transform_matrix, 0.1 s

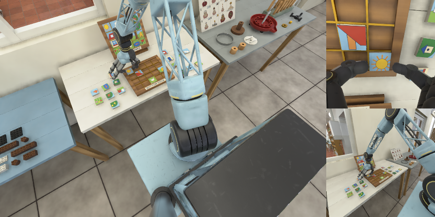R 722 -17 36, 3 9 -100, 3 100 9, 47, tips 0 -36 158, 30 124 158, 0 34 161, -30 124 158. Camera -7 168 803, 38 -25 -89, -55 -83 0
matrix: -0.999 0.031 0.028 0.722 0.033 0.995 0.091 -0.017 -0.025 0.092 -0.995 0.036; gripper: 0.047; thumb: 0.000 -0.036 0.158; index: 0.030 0.124 0.158; middle: 0.000 0.034 0.161; ring: -0.030 0.124 0.158

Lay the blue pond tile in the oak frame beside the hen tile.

matrix: -1.000 0.018 0.024 0.719 0.020 0.996 0.088 0.007 -0.022 0.088 -0.996 0.047; gripper: 0.048; index: 0.030 0.124 0.157; ring: -0.030 0.125 0.157
